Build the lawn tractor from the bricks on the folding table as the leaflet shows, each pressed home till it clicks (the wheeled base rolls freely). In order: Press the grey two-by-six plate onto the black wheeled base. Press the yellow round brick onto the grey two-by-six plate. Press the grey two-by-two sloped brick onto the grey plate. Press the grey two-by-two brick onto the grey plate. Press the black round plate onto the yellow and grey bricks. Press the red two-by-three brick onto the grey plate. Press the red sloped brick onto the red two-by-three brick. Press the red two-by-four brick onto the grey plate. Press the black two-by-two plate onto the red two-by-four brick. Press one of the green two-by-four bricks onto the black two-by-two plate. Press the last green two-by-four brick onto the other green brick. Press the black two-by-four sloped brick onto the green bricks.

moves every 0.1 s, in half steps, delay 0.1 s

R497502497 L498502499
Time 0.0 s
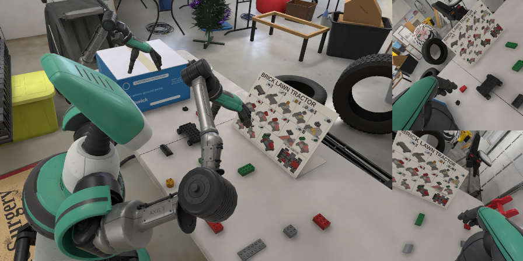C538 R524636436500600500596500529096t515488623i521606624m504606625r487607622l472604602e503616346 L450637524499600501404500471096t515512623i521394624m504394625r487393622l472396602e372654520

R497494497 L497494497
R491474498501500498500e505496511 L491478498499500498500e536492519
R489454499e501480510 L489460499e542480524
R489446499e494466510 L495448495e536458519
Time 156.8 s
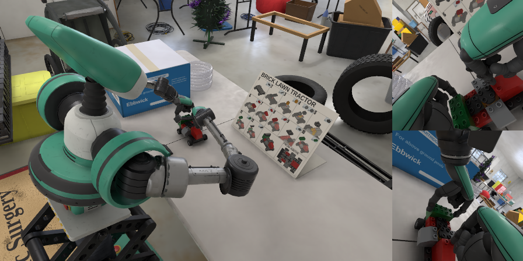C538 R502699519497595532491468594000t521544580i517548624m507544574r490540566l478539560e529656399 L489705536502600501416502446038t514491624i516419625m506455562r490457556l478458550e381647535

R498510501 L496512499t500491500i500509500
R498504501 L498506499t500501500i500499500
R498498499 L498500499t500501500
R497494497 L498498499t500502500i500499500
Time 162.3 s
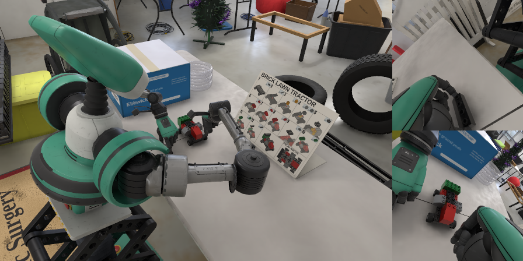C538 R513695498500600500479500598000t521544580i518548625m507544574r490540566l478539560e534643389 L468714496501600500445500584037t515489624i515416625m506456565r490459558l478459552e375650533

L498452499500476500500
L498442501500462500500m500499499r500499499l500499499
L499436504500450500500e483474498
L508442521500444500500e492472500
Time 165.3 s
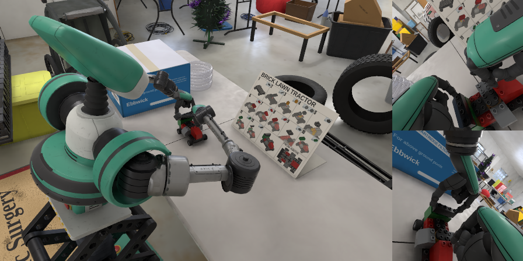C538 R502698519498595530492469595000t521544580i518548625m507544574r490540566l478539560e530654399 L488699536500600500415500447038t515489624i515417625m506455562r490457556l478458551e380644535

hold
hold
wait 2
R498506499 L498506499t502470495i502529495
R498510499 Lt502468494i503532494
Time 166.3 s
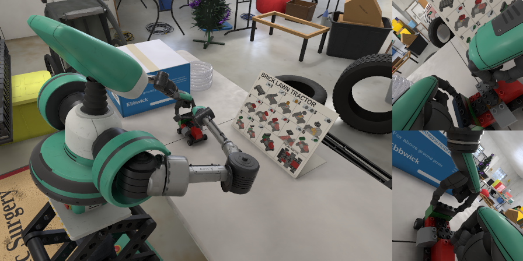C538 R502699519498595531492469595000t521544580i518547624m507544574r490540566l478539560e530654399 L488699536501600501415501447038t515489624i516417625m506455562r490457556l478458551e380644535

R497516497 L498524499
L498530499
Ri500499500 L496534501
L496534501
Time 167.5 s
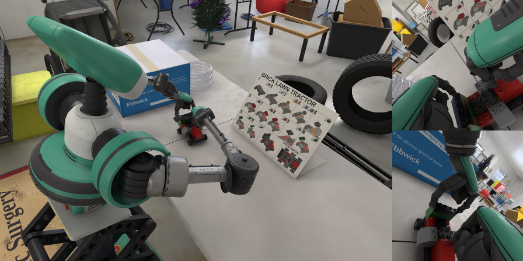C538 R502699519497595531492469595000t521544580i517547624m507544574r490540566l478539560e530654399 L488701537500600500415500447040t515491624i515415625m506455562r490457556l478458551e380645535

R497492497 L498492499t500502500i500499500
R497488497 Lt500502500i500498500
R495484497 L497494497t500508500i500492500m500501504r500500503l501502502
R495482497i500502501 L497494497i500492500m500502507r500501503l500501502
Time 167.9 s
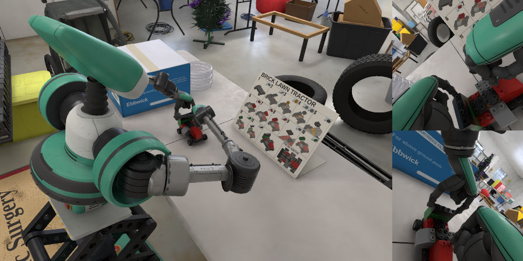C538 R502697519498595531492469595000t521544580i518546624m507544574r490540566l478539560e530653399 L488699537500600500415500447045t515494624i515412625m506455563r490458556l478458551e380645535

R497474497 L498486499m500501508r500502507l500501504
R496464493 L498478499m500501507r500501504l500501503
R491454475 L498466499m500500505l501502504
R488452456 L494458502r500500502l501502503
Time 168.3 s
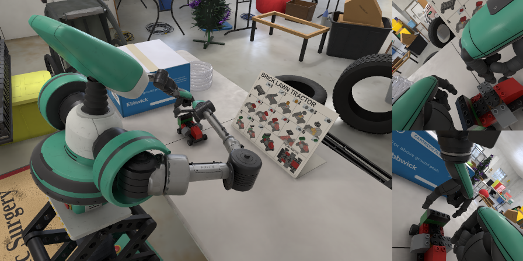C538 R502688517498595531492469595000t521544580i518548625m507544574r490540566l478539560e531649397 L488694537500600500415500447053t515500624i515406625m506457572r490459562l478460555e380643535

R485458436e513478457 L483450513m500500502l501501504
R484470424e513482447 L468450527r500500502l501500502
R483480428e509490448 L453456541r500500502l500500502
R484486440e506494459 L444468552r500500502
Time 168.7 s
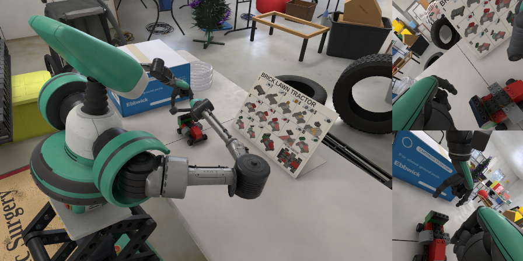C538 R499681503498595531492469595000t521544580i518548625m507544574r490540566l478539560e534646385 L482684542500600500415500447053t515500624i515406625m506457574r490459564l479461559e373640534

R488490456 L447476551l500500501
R492496469 L454486543
R495498483 L467490532
R496502493 L477494521
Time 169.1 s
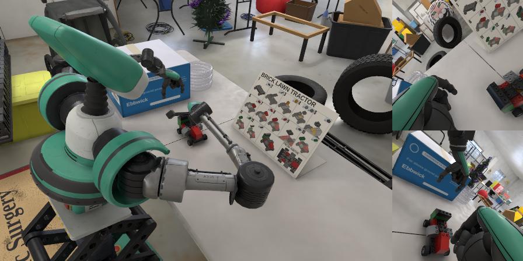C538 R498679496498595531492469595000t521544580i518548625m507544574r490540566l478539560e535645378 L473679552500600500415500447053t515500624i515406625m506457574r490459566l478461560e364638531

L486498510
hold
hold
hold
Rt500500502i499503501m500500501
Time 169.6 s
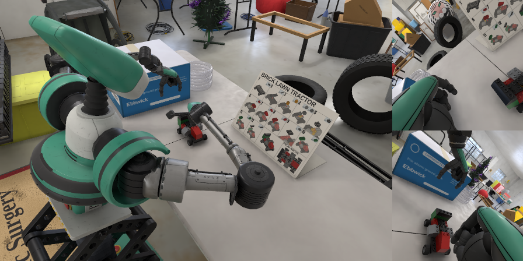C538 R498679496498595531492469595000t521544580i518548625m507544574r490540566l478539560e535645378 L471679554500600500415500447053t515500624i515406625m506457574r490459566l478461560e363638531

Rt500499515i498517504m499500511r500499505l500499501
Rt497483537i500532504m498511532r500502526l501497514
Rt495455542i503549500m497541547r498529551l499510538
Rt495448528i503538498m498555539r497557550l495544546
Ri504524497m499546519r497559529l493566528
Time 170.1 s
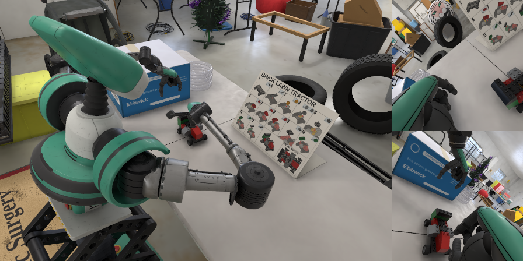C538 R498679496498595531492469595041t517519623i518585629m504565616r488550606l477539587e535645379 L471679553500600500415500447053t515500624i515406625m506457574r490459566l478461560e363638531

Rt499480498i502513497m500524503r500542506l496552507
Rm500513499r501518498l498528494
Rt500496499r501509498l500510495
Rr500504499l500505497
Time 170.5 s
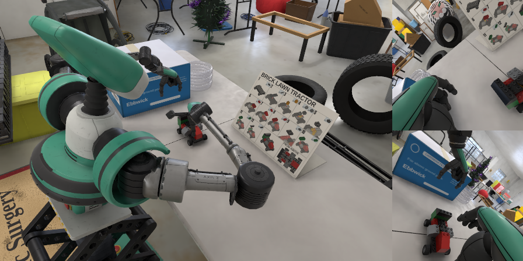C538 R498679496498595531492469595096t515489623i521603625m504603625r488604622l472601604e535645379 L471679553500600500415500447053t515500624i515406625m506457574r490459566l478461560e363638531

hold
hold
Rl500501500
hold
hold
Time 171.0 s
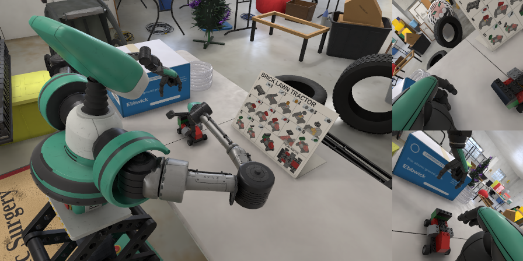C538 R498679496498595531492469595096t515488623i521603625m503606625r487607622l472605602e535645378 L471679553500600500415500447053t515500624i515406625m506457574r490459566l478461560e363638531

hold
hold
hold
hold
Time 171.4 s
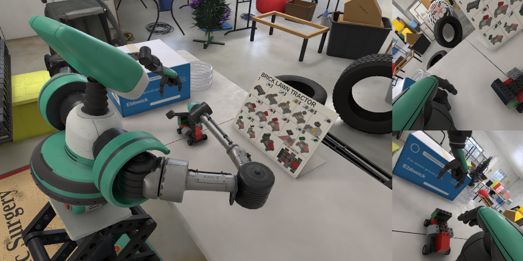C538 R498679496498595531492469595096t515488623i521603625m503606625r487607622l472605602e535645378 L471679553500600500415500447053t515500624i515406625m506457574r490459566l478461560e363638531

hold
hold
hold
hold
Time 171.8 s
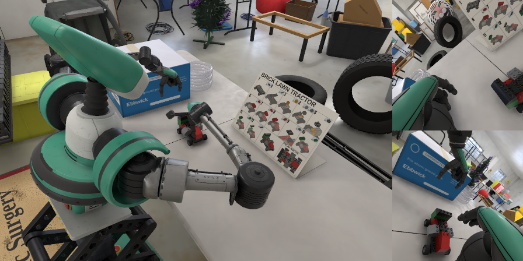C538 R498679496498595531492469595096t515488623i521603625m503606625r487607622l472605602e535645378 L471679553500600500415500447053t515500624i515406625m506457574r490459566l478461560e363638531

done
